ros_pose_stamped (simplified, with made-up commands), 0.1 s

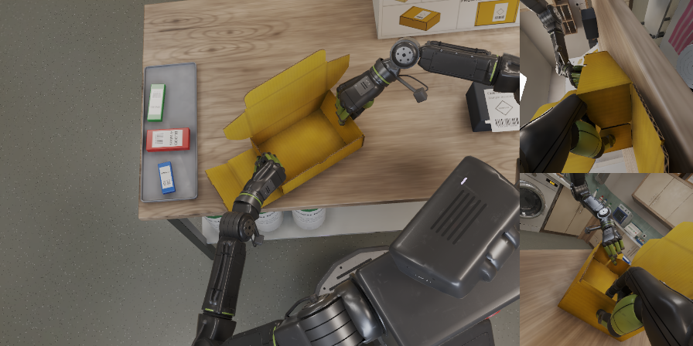R 462 -89 918, -1 31 -95, -3 95 31, 4, tips 15 33 123, 16 59 125, 7 45 64, -10 43 57, -22 41 52. L 480 141 907, 86 -19 -47, 14 98 -14, 0, tips 14 -37 124, 17 -51 125, 6 -44 64, -10 -43 57, -22 -42 52. Base. Camera 9 262 2179, 33 -7 -94, -47 -88 -10
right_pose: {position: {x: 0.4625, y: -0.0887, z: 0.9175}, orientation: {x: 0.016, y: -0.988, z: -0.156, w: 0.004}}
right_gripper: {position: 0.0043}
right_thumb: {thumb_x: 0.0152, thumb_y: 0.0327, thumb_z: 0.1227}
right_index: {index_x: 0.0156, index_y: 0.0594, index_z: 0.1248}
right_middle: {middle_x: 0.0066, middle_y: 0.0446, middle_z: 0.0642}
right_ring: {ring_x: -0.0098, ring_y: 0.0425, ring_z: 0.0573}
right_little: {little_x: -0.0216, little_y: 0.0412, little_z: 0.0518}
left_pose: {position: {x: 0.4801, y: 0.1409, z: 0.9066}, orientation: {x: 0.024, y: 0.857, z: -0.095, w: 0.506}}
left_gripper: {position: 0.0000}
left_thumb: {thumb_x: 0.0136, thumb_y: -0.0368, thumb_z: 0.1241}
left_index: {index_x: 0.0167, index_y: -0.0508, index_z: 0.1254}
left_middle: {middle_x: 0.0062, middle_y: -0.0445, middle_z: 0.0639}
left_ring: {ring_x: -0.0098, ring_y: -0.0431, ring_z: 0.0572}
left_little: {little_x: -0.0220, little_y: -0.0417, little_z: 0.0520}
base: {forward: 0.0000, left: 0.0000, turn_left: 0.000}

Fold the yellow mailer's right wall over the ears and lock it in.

right_pose: {position: {x: 0.4637, y: -0.0863, z: 0.9114}, orientation: {x: 0.016, y: -0.995, z: -0.095, w: 0.003}}
right_gripper: {position: 0.0003}
right_thumb: {thumb_x: 0.0172, thumb_y: 0.0397, thumb_z: 0.1217}
right_index: {index_x: 0.0176, index_y: 0.0474, index_z: 0.1208}
right_middle: {middle_x: 0.0066, middle_y: 0.0452, middle_z: 0.0637}
right_ring: {ring_x: -0.0099, ring_y: 0.0428, ring_z: 0.0569}
right_little: {little_x: -0.0212, little_y: 0.0419, little_z: 0.0511}
left_pose: {position: {x: 0.4816, y: 0.1412, z: 0.9053}, orientation: {x: 0.028, y: 0.850, z: -0.093, w: 0.517}}
left_thumb: {thumb_x: 0.0160, thumb_y: -0.0447, thumb_z: 0.1219}
left_index: {index_x: 0.0177, index_y: -0.0439, index_z: 0.1232}
left_middle: {middle_x: 0.0062, middle_y: -0.0445, middle_z: 0.0649}
left_ring: {ring_x: -0.0098, ring_y: -0.0421, ring_z: 0.0572}
left_little: {little_x: -0.0212, little_y: -0.0412, little_z: 0.0515}
